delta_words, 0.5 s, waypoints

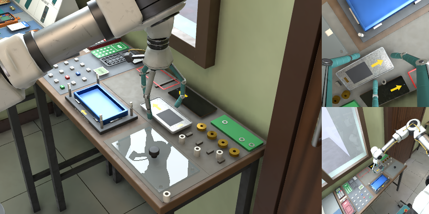R -4 761 1048, 0 100 0, 40 0 92, 99, tips 0 -56 199, 48 28 199, -48 28 199. Base. Camera 782, 0 59 81, 100 -1 0

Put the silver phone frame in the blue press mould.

R down 4 tipaway 0 close 9t500505500i495498500m505498500 B500500500
